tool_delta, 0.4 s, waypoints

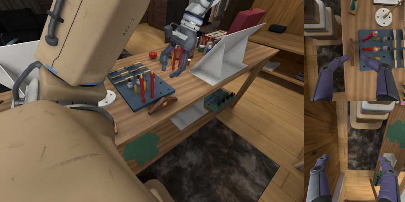R 369 231 -41, 0 100 0, -57 0 82, 126, tips 0 -74 146, 0 74 147. L 61 239 397, -34 94 -10, -56 -11 82, 29, tips 0 23 146, 0 -23 146. Base. Head 55 45. Camera 443, 0 71 71, 100 0 0

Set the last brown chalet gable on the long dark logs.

R498500501500500500500i500500500 L452485642499501499499t500499500i500500500 B500500500
